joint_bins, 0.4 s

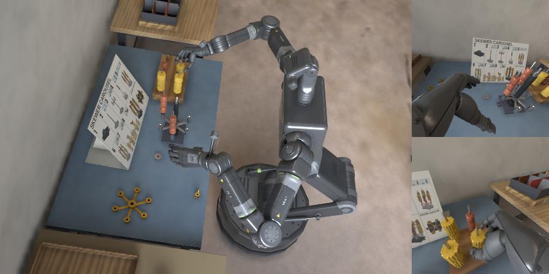R joints 87 71 -76 115 48 -59 107, 577 -295 151, 40 47 -79, 77 -64 0, 31, tips 15 15 124, 15 78 126, 7 44 74, -10 40 66, -22 39 60. L joints 49 68 -20 125 76 -63 71, 484 219 216, 12 -69 -72, -99 -17 0, 96, tips 15 12 123, 21 -106 124, 4 -106 125, -13 -107 122, -28 -104 102. Torso joints 185. Base. Camera 463 1163 1626, -3 -58 -81, -99 -11 11

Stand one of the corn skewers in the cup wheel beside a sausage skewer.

128 128 128 128 128 128 128 51 128 131 128 128 123 128 128 128 128 128 128 128 128 128 128 128 128 128 128 128 128 128 255 128 128 128 128 128 128 128 128 128 128 128 128 128 128 128 128 128 128 128
